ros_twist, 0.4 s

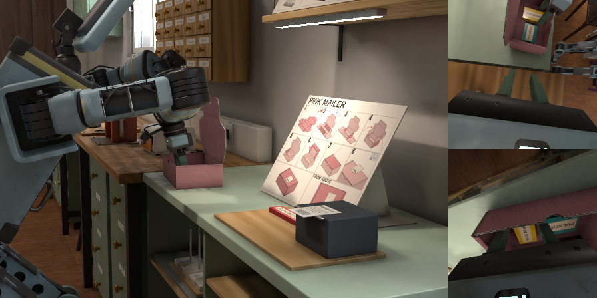R 458 -24 32, 21 -1 -98, 2 100 0, 57. L 509 244 176, -1 -50 -87, -100 3 0, 32. Base. Camera 69 -1664 362, 30 94 -15, 95 -30 0

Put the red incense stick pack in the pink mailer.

right_twist: {linear: {x: -0.001, y: -0.011, z: 0.163}, angular: {x: 0.00, y: 0.00, z: -0.04}}
right_gripper: {position: 0.057}
left_twist: {linear: {x: 0.000, y: 0.000, z: 0.000}, angular: {x: 0.00, y: 0.00, z: 0.00}}
left_gripper: {position: 0.032}
cmd_vel: {linear: {x: 0.000, y: 0.000}, angular: {z: 0.000}}
